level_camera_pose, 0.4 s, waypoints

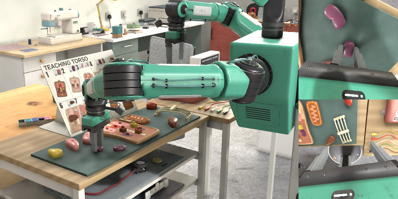R 110 375 1839, 0 100 0, 48 0 88, 110. L -184 606 1447, 0 100 0, -44 0 -90, 27. Camera 1411, 0 29 96, 100 0 0
R528594710500600500548500588110 L454651612500600500456500410027

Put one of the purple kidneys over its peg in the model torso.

L455648613500600500455500411022
